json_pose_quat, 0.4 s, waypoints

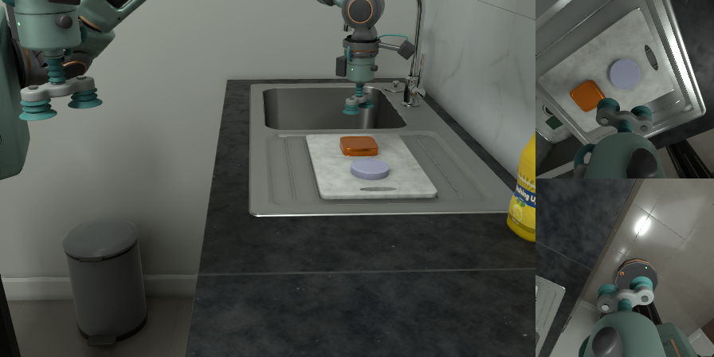R 533 24 1164, 0 0 -100, 0 -100 0, 40. L 444 659 996, 1 1 -100, 0 -100 -1, 40. Camera 1021 -206 1325, -62 66 -42, 73 69 0
{"right": {"position": [0.533, 0.024, 1.164], "rotation": [0.000, -1.000, 0.000, 0.001], "gripper": 0.040}, "left": {"position": [0.444, 0.659, 0.996], "rotation": [0.007, -1.000, -0.001, -0.007], "gripper": 0.040}}

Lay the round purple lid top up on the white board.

{"right": {"rotation": [0.001, -1.000, 0.000, 0.000]}, "left": {"position": [0.427, 0.640, 1.019], "rotation": [0.013, -1.000, -0.001, -0.004]}}
